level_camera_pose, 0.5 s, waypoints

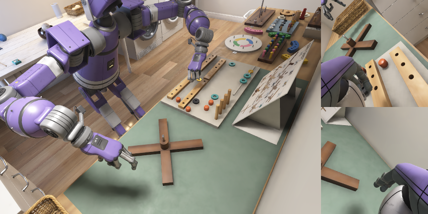R -200 563 340, 1 100 0, 97 -1 -23, 96, tips 15 -12 123, 24 105 124, 6 106 125, -10 40 66. L 117 653 857, 9 99 -7, 55 1 84, 28, tips 16 -16 108, 16 -74 108, 6 -44 74, -10 -41 66. Base. Camera 736, -7 70 71, 99 10 0
R450641335501600500597499477096t500500500i500500500m500500500r500500500 L529663464509599493555501584028t500500500i500500500m500500500r500500500 B500500500

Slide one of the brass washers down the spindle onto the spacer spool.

R450641335501600500597500477096m499500500 L538668483510599491567500574026t501498497m500500501r500500501
